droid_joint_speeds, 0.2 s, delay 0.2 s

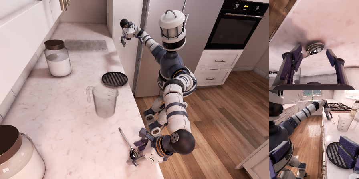R joints 149 70 83 111 -11 -66 130, 298 -113 216, -13 93 -34, 99 12 -5, 120. L joints 140 32 -75 45 82 -101 68, 441 564 27, 42 -37 -83, 67 74 0, 67. Torso joints 389. Camera 574 834 572, -26 -75 -61, -96 25 11

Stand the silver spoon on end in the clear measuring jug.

[0.00, -0.01, 0.00, 0.00, 0.00, 0.00, 0.00, 0.00, 0.00, 0.01, 0.00, -0.02, 0.00, 0.00, 0.01, 0.71, 0.000]
